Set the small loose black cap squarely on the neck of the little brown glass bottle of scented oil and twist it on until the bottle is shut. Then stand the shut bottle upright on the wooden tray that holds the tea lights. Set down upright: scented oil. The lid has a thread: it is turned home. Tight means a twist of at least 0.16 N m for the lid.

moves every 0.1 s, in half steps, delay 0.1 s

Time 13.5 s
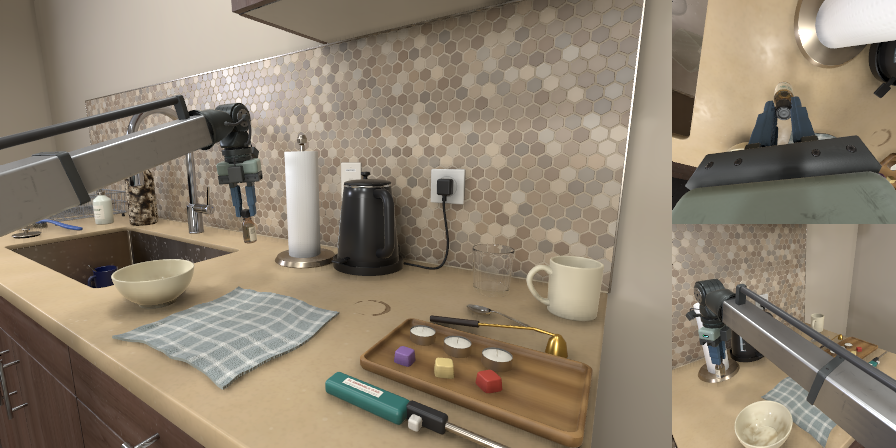C511 R447534478508599513600492498022e430485449

R576454432525512483500
R584474425522512485500
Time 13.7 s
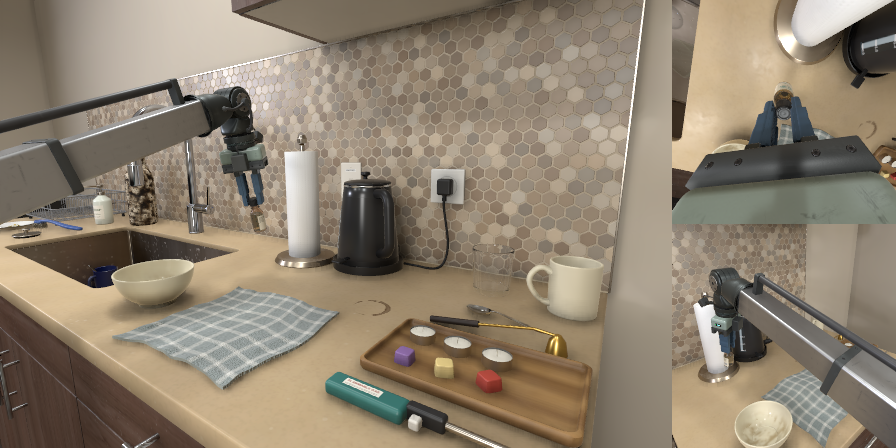C511 R455528470515596522599486492022e433481437

R582484421518512487500
R584490420515514489500
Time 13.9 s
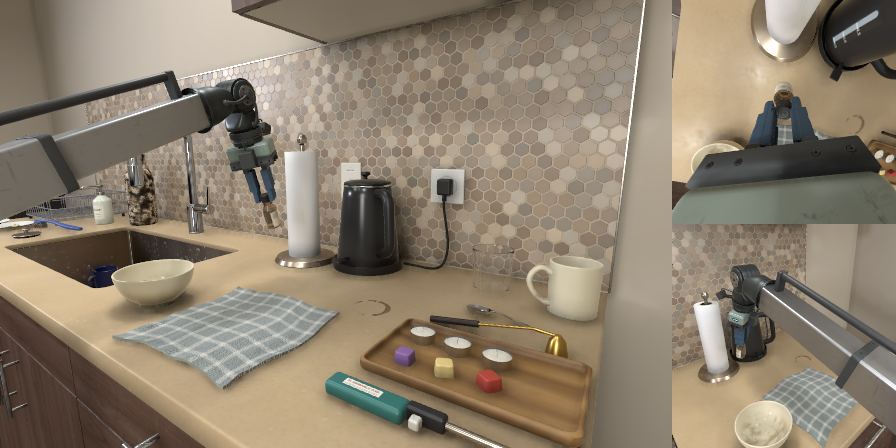C511 R464526462521594528598482487022e438481426

R585492417512514492500
R582494421508514494500
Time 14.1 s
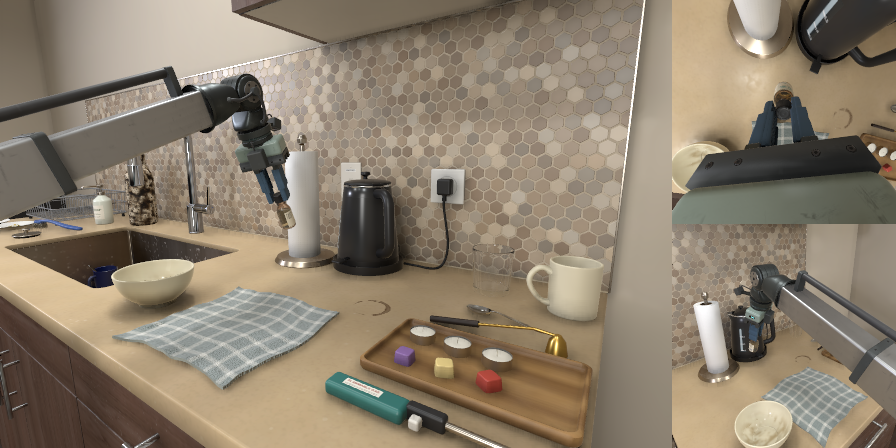C511 R473526452525592531596480481022e444482416

R581494419506514495500
R580496417505514497500
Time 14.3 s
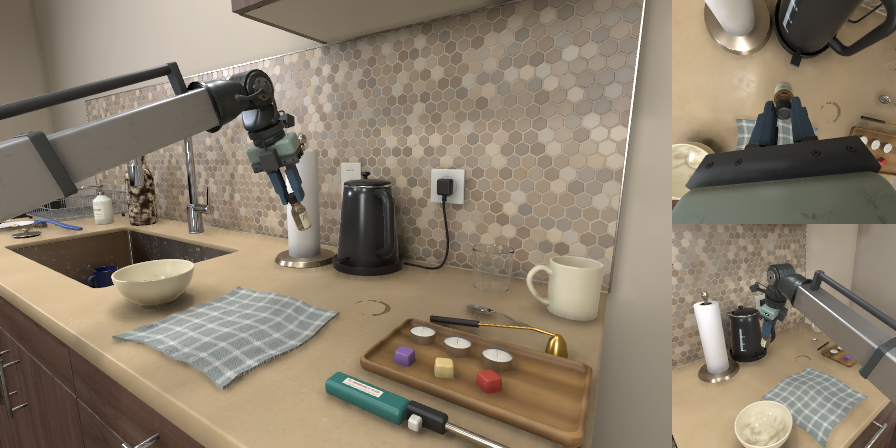C511 R482525444529590532594479475022e450482408

R582496416504514498500
R582498416501514497500
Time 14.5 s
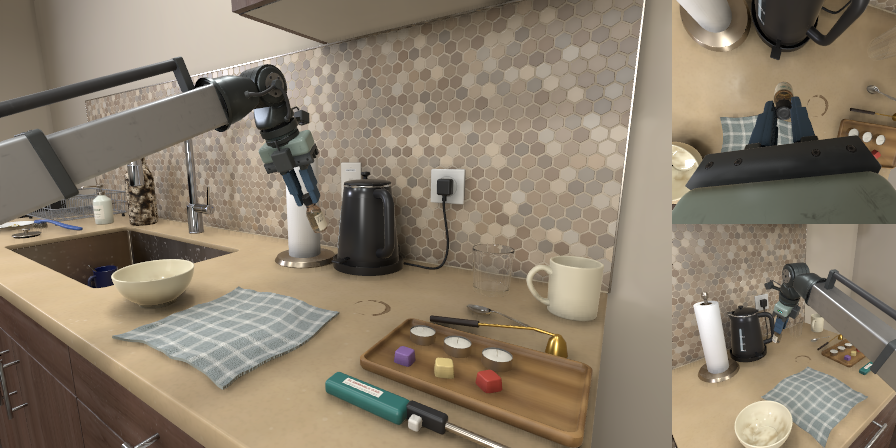C511 R490525434531590532593479470022e456482399

R581498415501514497500
R581500415502516499500
